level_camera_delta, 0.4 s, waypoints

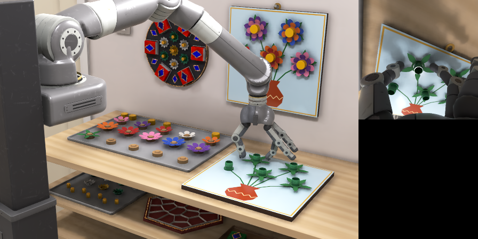R 266 682 1658, 3 100 -1, 97 -4 -25, 64, tips 0 -48 175, 30 124 157, 0 39 178, -30 120 162. Base. Camera 1527, 0 32 95, 100 -1 0

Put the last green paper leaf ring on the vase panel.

R482458507500504500493t500507501i500500500m500500500r500504496 B500500500
